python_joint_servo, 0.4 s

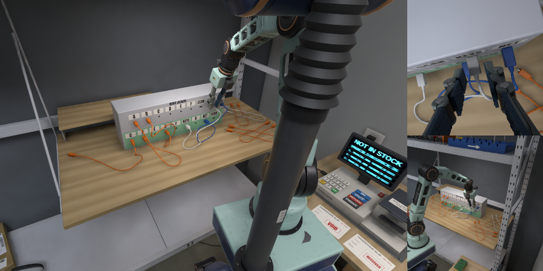R joints 19 14 16 105 3 42 -18, 568 -16 142, 34 8 -94, 22 -98 -1, 30. Torso joints 325. Camera -280 349 583, 78 -29 -56, -33 -94 4
arm.servo_j([0.331, 0.250, 0.284, 1.827, 0.054, 0.728, -0.320])
arm.gripper.move(0.030)
torso.move(0.325)

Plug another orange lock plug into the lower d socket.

arm.servo_j([0.337, 0.207, 0.233, 1.782, 0.020, 0.853, -0.196])
